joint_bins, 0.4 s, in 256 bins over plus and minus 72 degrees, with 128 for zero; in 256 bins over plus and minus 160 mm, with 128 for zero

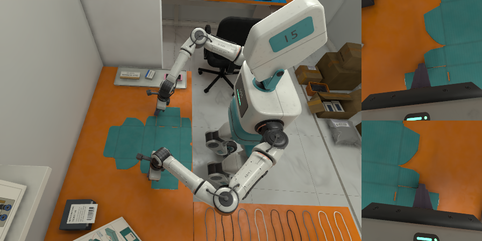R joints 105 18 -127 87 -88 53 69, 564 -104 765, 27 1 -96, -1 -100 -1, 0. L joints 81 49 -90 90 -107 71 43, 570 286 765, 27 1 -96, -1 -100 -1, 0. Torso joints 267. Base. Camera 461 602 1793, -4 -54 -84, -100 -1 5

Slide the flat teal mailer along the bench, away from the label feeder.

128 150 131 149 113 132 131 1 128 123 127 143 122 133 149 1 129 128 128 128
